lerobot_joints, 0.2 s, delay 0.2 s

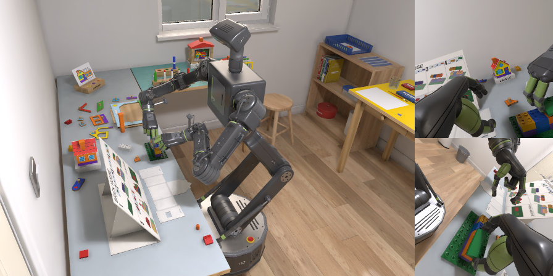R joints 22 55 -33 111 86 -70 -58, 373 -205 66, 8 2 -100, 2 100 2, 57, tips 15 11 124, 24 84 125, 6 84 125, -10 43 56, -22 42 51. L joints 50 21 -100 127 -22 -94 110, 372 -42 116, 45 -36 -82, -89 -9 -45, 54, tips 15 -12 124, 23 -81 126, 7 -81 125, -10 -40 66, -21 -39 59. Torso joints 395. Base. Camera 674 1317 1109, -31 -77 -56, -93 35 3
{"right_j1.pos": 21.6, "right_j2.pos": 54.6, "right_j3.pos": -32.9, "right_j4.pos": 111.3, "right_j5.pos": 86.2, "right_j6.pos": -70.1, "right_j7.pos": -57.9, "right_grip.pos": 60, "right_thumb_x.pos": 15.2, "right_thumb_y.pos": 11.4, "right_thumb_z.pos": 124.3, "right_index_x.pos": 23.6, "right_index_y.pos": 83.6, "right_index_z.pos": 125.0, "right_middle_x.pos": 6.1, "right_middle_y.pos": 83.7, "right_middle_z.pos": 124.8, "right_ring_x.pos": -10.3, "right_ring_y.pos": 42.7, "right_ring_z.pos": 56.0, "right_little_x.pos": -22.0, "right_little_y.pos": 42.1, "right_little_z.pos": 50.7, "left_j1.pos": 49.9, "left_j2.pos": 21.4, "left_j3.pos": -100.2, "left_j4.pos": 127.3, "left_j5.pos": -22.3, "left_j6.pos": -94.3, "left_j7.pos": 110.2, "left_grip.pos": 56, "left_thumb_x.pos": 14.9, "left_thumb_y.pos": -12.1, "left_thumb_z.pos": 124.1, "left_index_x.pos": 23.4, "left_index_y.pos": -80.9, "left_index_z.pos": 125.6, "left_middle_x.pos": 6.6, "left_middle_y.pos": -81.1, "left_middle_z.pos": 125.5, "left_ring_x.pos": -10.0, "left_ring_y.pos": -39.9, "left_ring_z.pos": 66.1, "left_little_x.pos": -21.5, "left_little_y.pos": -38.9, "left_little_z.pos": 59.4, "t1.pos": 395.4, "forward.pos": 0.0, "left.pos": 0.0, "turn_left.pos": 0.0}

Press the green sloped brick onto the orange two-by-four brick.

{"right_j1.pos": 20.4, "right_j2.pos": 54.0, "right_j3.pos": -33.7, "right_j4.pos": 109.9, "right_j5.pos": 85.0, "right_j6.pos": -68.8, "right_j7.pos": -59.4, "right_grip.pos": 44, "right_thumb_x.pos": 18.2, "right_thumb_y.pos": 49.4, "right_thumb_z.pos": 114.3, "right_index_x.pos": 22.6, "right_index_y.pos": 64.6, "right_index_z.pos": 123.0, "right_middle_x.pos": 6.1, "right_middle_y.pos": 65.7, "right_middle_z.pos": 120.8, "right_ring_x.pos": -10.4, "right_ring_y.pos": 43.0, "right_ring_z.pos": 55.9, "right_little_x.pos": -21.5, "right_little_y.pos": 41.6, "right_little_z.pos": 51.0, "left_j1.pos": 49.9, "left_j2.pos": 21.4, "left_j3.pos": -100.1, "left_j4.pos": 127.2, "left_j5.pos": -22.1, "left_j6.pos": -94.3, "left_j7.pos": 110.2, "left_grip.pos": 56, "left_thumb_x.pos": 15.6, "left_thumb_y.pos": -12.1, "left_thumb_z.pos": 124.0, "left_index_x.pos": 23.4, "left_index_y.pos": -81.6, "left_index_z.pos": 125.1, "left_middle_x.pos": 6.6, "left_middle_y.pos": -82.0, "left_middle_z.pos": 125.0, "left_ring_x.pos": -10.0, "left_ring_y.pos": -39.8, "left_ring_z.pos": 66.1, "left_little_x.pos": -20.7, "left_little_y.pos": -39.0, "left_little_z.pos": 58.7, "t1.pos": 394.9, "forward.pos": 0.0, "left.pos": 0.1, "turn_left.pos": 0.0}
